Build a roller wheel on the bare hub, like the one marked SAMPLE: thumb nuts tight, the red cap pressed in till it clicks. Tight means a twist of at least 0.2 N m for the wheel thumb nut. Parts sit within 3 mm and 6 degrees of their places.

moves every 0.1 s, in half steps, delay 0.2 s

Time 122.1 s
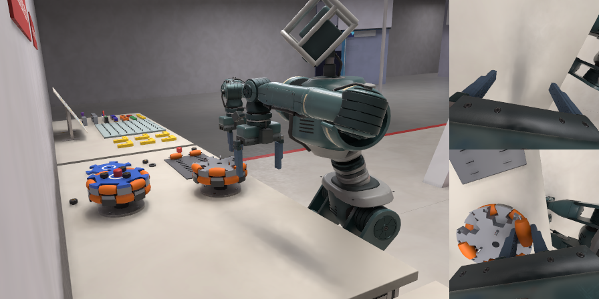C515 R506589582500600501591500541028e506539659 L519580488500600500590500543110e562531428

R505512491
hold
hold
hold
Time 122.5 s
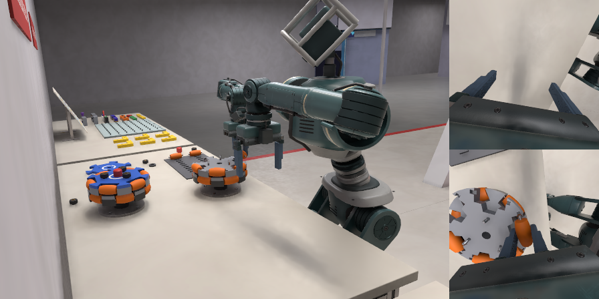C515 R509592576500600501591500542028e500539650 L519580488500600500590500543110e562531428

R500500500
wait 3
R498508500
R496518499498500502500
R496524499
R498524500
R498520500500502500500
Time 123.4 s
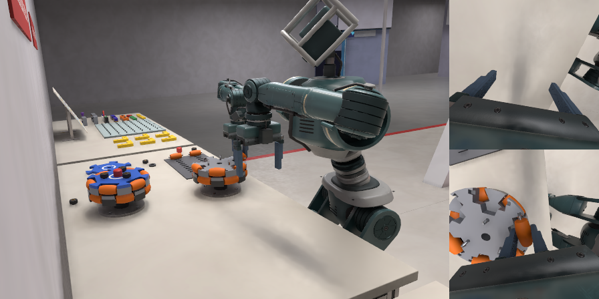C515 R508594576499600500591501542028e500540650 L519580488500600500590500543110e562531428

R500514500
R500508500
hold
hold
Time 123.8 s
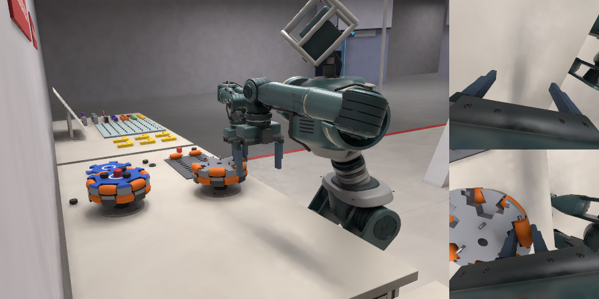C515 R508598576499600500591501542028e500542651 L519580488500600500590500543110e562531428

R500500500500500500515
R500500500500500500509
hold
hold
R500496500
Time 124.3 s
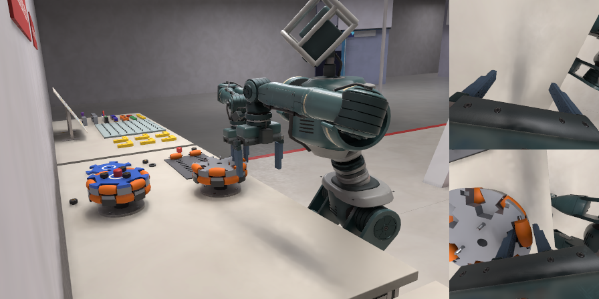C515 R508598576499600500591501542037e500543650 L519580488500600500590500543110e562531428

R500482500
R496466503500500500505
R485454519500502500500
R470452539500508500500
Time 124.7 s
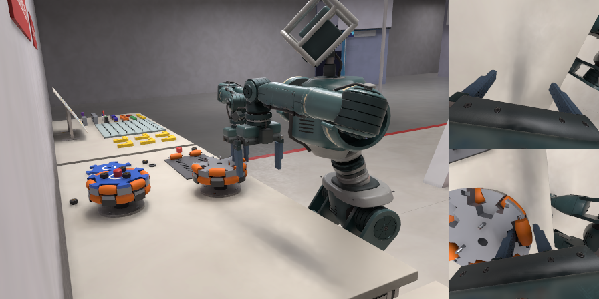C515 R508597576499600500591501542037e500542651 L519580488500600500590500543110e562531428

R449464563500522500500
R434482581500538500500
R429498590500546500500
R427506592500548500500
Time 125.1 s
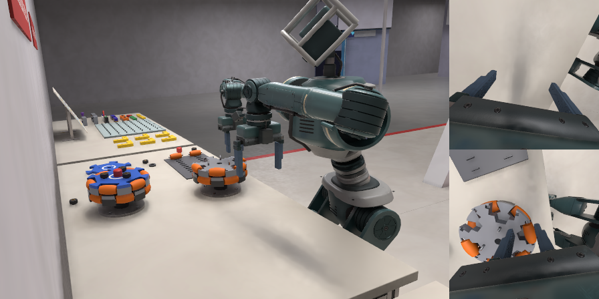C515 R502588584499600500594501535042e506539659 L519580488500600500590500543110e562531428

R427510592500550500500e552508547
R427512592500552500500e544506536
R427516592502554500500e535508527
R429518592502556500500
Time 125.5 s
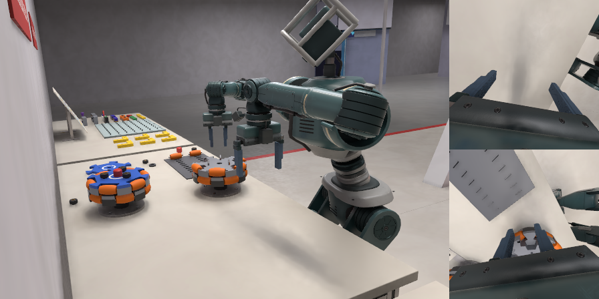C515 R487588603500600500600500500042e518542671 L519580488500600500590500543110e562531428

R429520590502556502500
R427522590500554502500
R427524590500554502500
R427526590500554500500
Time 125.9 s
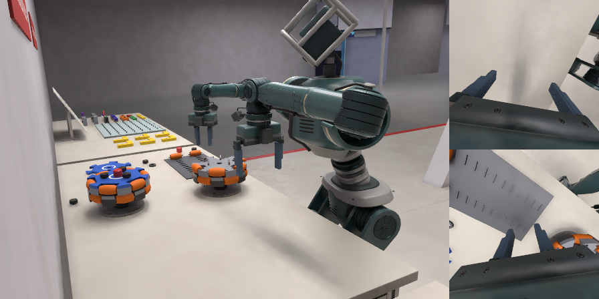C515 R472592623500600500592500460042e524544676 L519580488500600500590500543110e562531427

R429526588502552500500
R429528588502550500500e479502485
R429530588502548502500e473500480
R429532588502544502500
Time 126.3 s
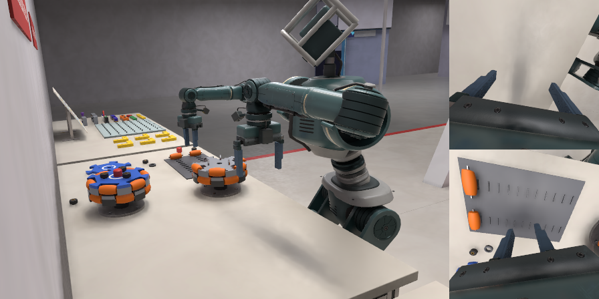C515 R457597643501600500570499428042e524546676 L519580488500600500590500543110e562531427

R430534582500530502500
R437536575500514502500
R455532551
R474526526502500502500
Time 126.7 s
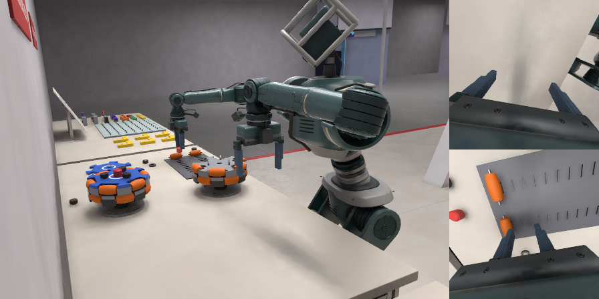C515 R442604661501600499545499411042e516547670 L519580488500600500590500543110e562531427

R487514508
hold
hold
hold
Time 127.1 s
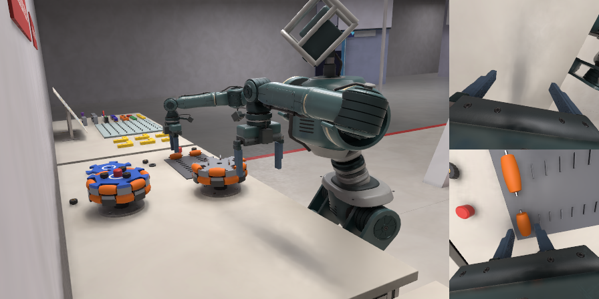C515 R436609669501600500543500410042e511549665 L519580488500600500590500543110e562531428

hold
R502516500500502500500
R504534501
R504542501
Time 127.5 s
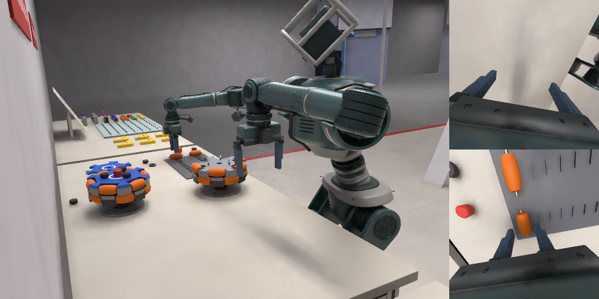C515 R436609669500600500543500410042e511549665 L519580488500600500590500543110e562531428

R502536500
R500520500
hold
R500500500
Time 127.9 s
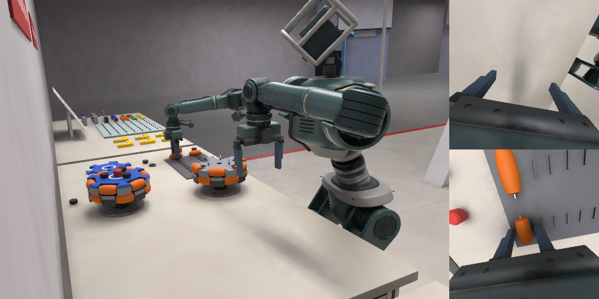C515 R437617669500600500542500409042e511552665 L519580488500600500590500543110e562531428

R500500500500500500460
R500500500500500500460
R500500500500500500465
hold
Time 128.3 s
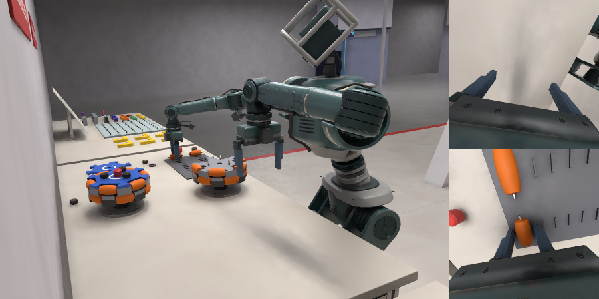C515 R436617669500600500542500409035e511553665 L519580488500600500590500543110e562531428

hold
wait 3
R502484498
R504466489
R514450459500496500500e519472519
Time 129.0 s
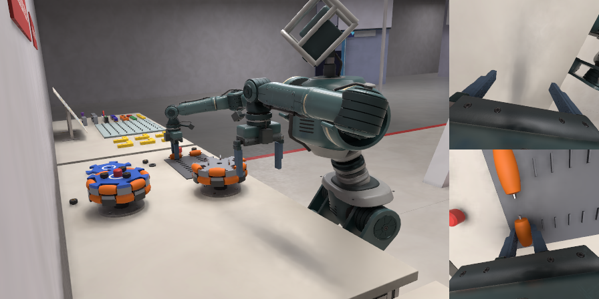C515 R436617669500600500542500409028e511553665 L519580488500600500590500543110e562531428

R527444429500490500500
R536446409498486500500
R539452401498482500500
R541460397500480498500
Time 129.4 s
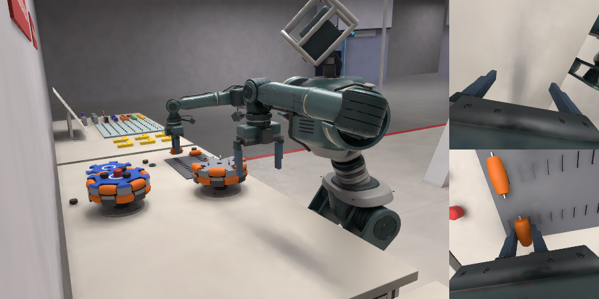C515 R439608661500600501545501411028e514548669 L519580488500600500590500543110e562531428

R542462392500478498500
R542466392498478498500e493486493
R542468392498478500500e488486490
R542470392500478500500e481486481 Le498504500
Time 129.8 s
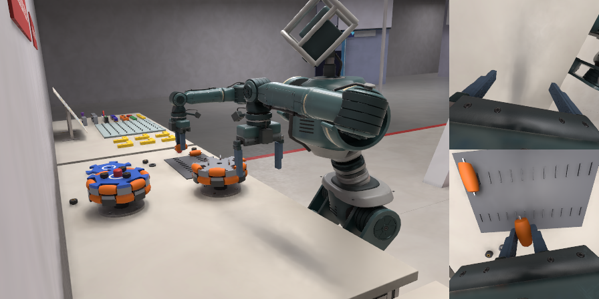C515 R448599640499600501557501418028e517546671 L519580488500600500590500543110e562531428

R542472390500478498500e474484474
R542474390500478498500
R544478392500478500500
R544482392498480500500
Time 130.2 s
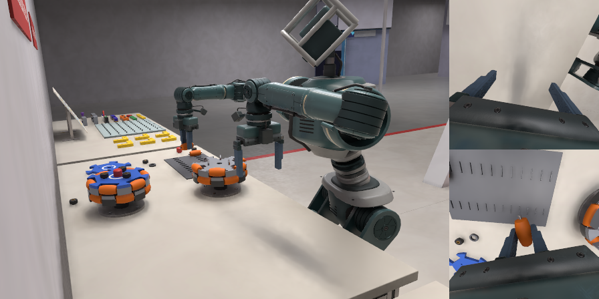C515 R457593617499600500570501428028e513543667 L519580488500600500590500543110e562531427

R542486392498482500500
R540496395500486498500
R538506405500492498500e463494443
R526514433e475496459
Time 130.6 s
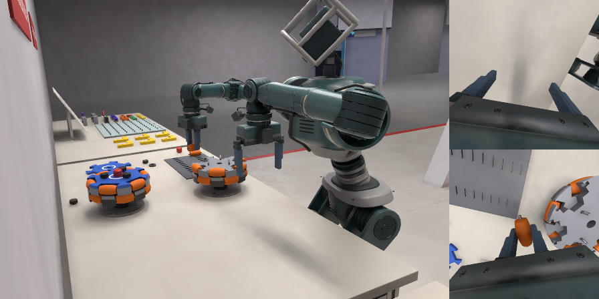C515 R465588594498600500580501439028e505541658 L519580488500600500590500543110e562531428

R513518466e489500481
R504514489
hold
hold
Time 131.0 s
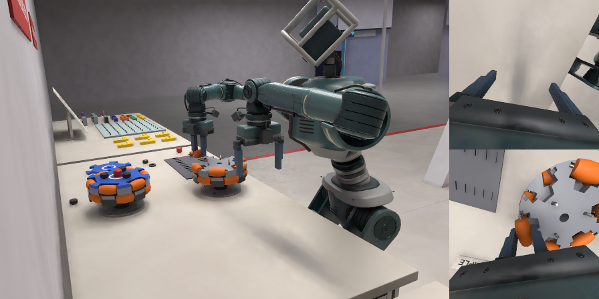C515 R471591579499600500582501442028e499540649 L519580488500600500590500543110e562531427

hold
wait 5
R500508500500498500500
R500518502
R502524502
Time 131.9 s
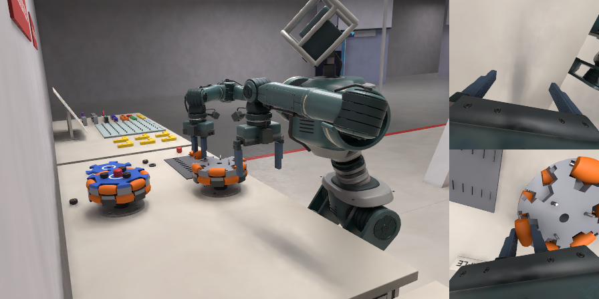C515 R471592579499600500582501442028e499540649 L519580488500600500590500543110e562531427

R502524502
R500520500
R498516500
R500508500
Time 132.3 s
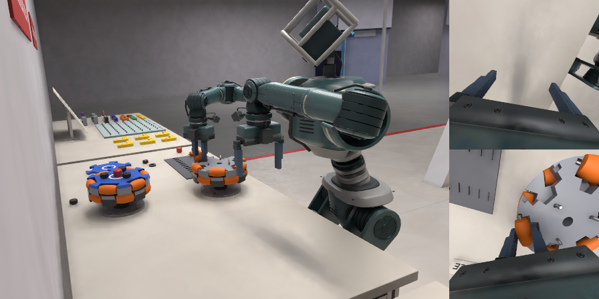C515 R472596579499600500582501443028e499542649 L519580488500600500590500543110e562531427

hold
hold
hold
R500500500502500500515
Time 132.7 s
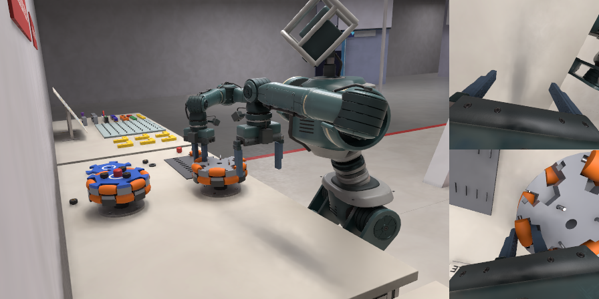C515 R471598579499600500582501443028e499543649 L519580488500600500590500543110e562531427

R500500500502500500509
R500500500500500500500
hold
R500490500
R500474500
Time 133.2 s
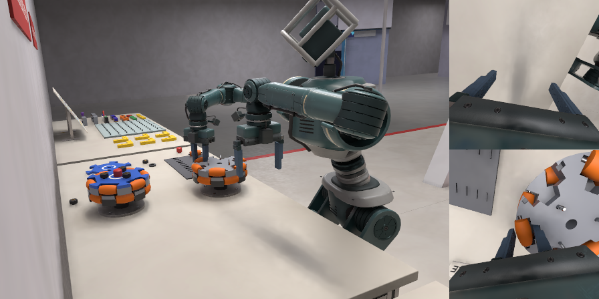C515 R471598579499600501582501443037e499543649 L519580488500600500590500543110e562531427

R498462510500500500505
R494458529
R491468560500506500500
R490482589500512500500
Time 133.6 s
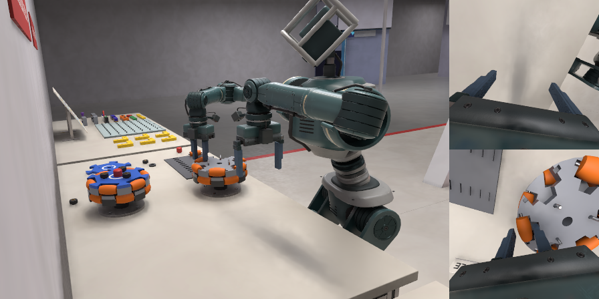C515 R471593580499600500582501443040e500542650 L519580488500600500590500543110e562531427

R486496607500516500500
R485506614500518500500e557502566
R485512614500518500500
R485514612500520500500
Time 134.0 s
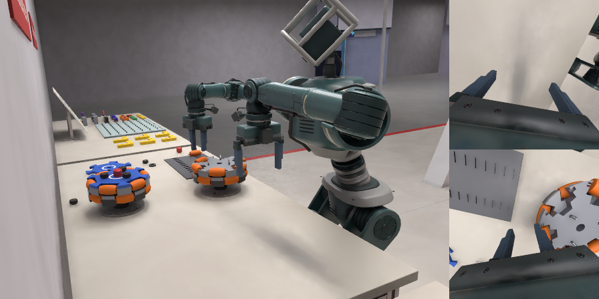C515 R469589597499600500578501437042e508541661 L519580488500600500590500543110e562531427

R485518612500520500500
R485520612500520500500
R485520612502520500500
R485522612502522500500
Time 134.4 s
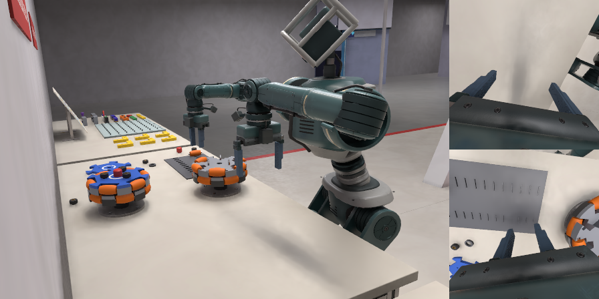C515 R466592621499600500568500427042e520543673 L519580488500600500590500543110e562531427

R485524610500520500500
R487526609500520500500
R487526609502520500500e526502512
R485530610502518500500e522500509
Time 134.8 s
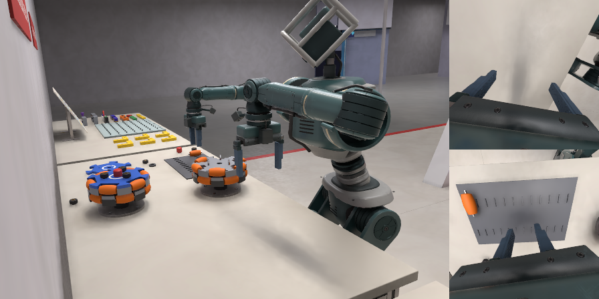C515 R463597645500600500556500417042e530546680 L519580488500600500590500543110e562531427

R484532606500514502500e513502506
R487536601500510502500
R490534580
R494530550
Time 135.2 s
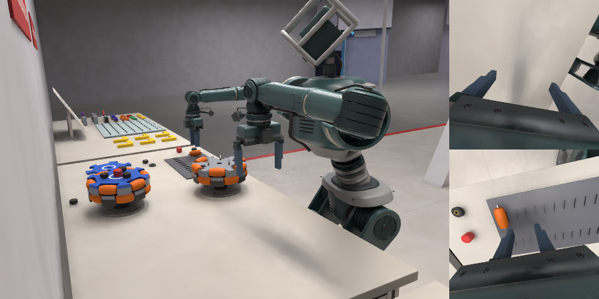C515 R460603668500600499545499411042e534547682 L519580488500600500590500543110e562531427

R495518521502500500500
R499508506
hold
hold
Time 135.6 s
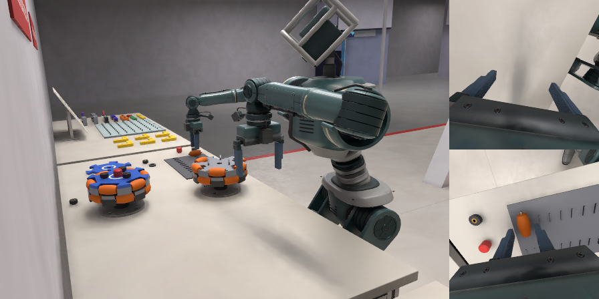C515 R459609680500600500543500410042e534548682 L519580488500600500590500543110e562531427

hold
hold
R500518498500502500500
R500534498
R500540498500502500500
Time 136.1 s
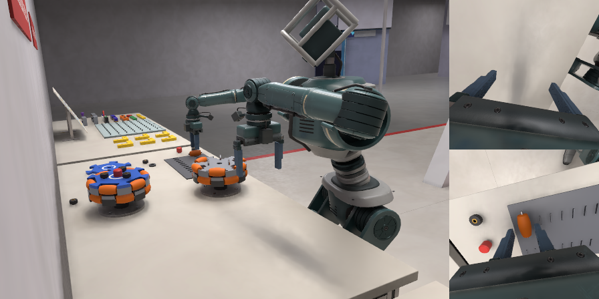C515 R459609680500600500543500410042e534548682 L519580488500600500590500543110e562531427

R500534500
R500520500
R500508500
hold
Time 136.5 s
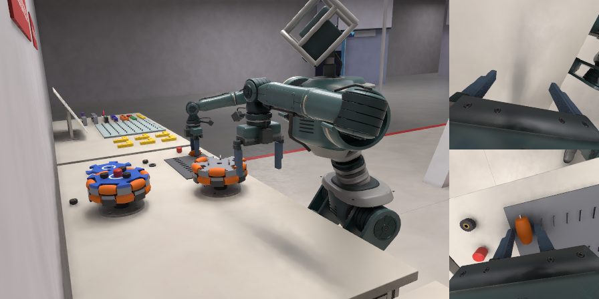C515 R459617680500600500542500409042e533550681 L519580488500600500590500543110e562531427

R500500500500500500460
R500500500500500500460
R500500500500500500460
R500500500500500500467
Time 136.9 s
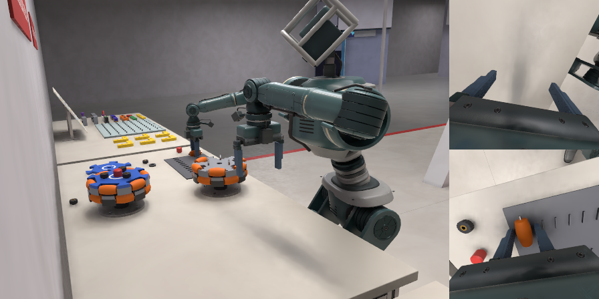C515 R459618680500600500542500409042e533550681 L519580488500600500590500543110e562531427

hold
hold
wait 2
R502482498
R504464489
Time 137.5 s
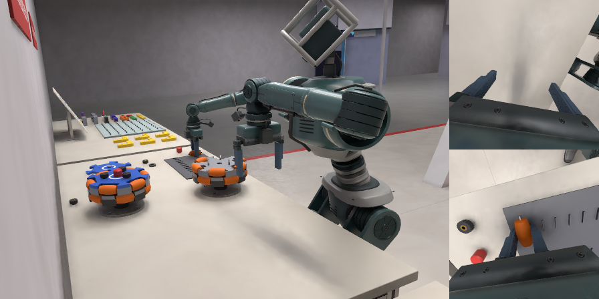C515 R459618680500600500542500409028e533550681 L519580488500600500590500543110e562531427

R514450459500504500500
R525444427500510500500
R532446408500514500500
R535452399498518500500
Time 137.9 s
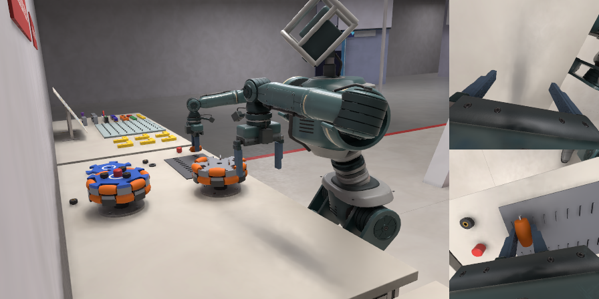C515 R461610674500600500540500408028e535549682 L519580488500600500590500543110e562531427

R538460393498520498500
R538464393498520498500
R538466391500522498500e483488493 Le500500500
R540468391500522498500e474486488
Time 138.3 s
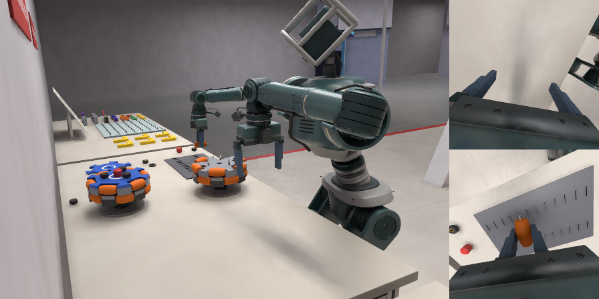C515 R468600653499600501527501404028e537547683 L519580488500600500590500543110e562531427

R539470389500522498500e467488485
R539474389498522498500e458490478
R537474389498522500500e454488475
R540478391500520500500e444486464
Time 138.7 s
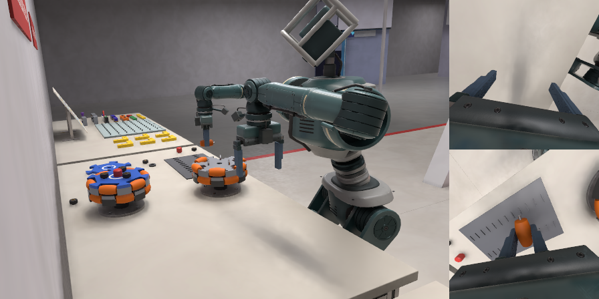C515 R476593630499600501511501401028e532545681 L519580488500600500590500543110e562531427

R540482391500518498500e439486459
R540486391500518498500e433484448
R538496393498514498500e434482439
R536506403498508500500
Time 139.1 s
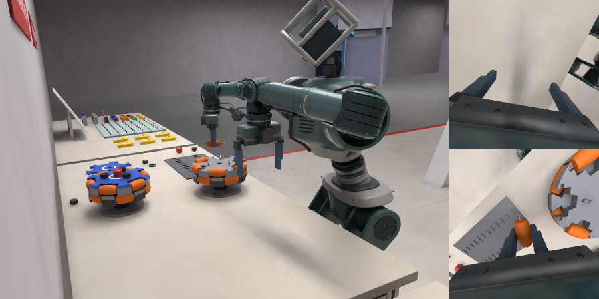C515 R484589606499600501497501400028e521542674 L519580488500600500590500543110e562531427

R524514433500504500500
R511518466
R504514487
hold
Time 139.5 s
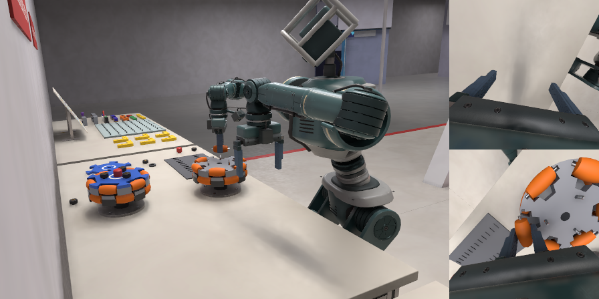C515 R490590589499600501492501400028e509540662 L519580488500600500590500543110e562531427

R500500500498500500500
hold
hold
hold
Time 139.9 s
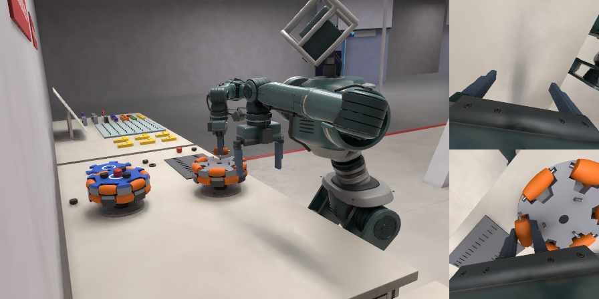C515 R491592588499600500491500400028e508540661 L519580488500600500590500543110e562531427

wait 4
R500508500
R500518500
R500524502
R500524502
R500520500
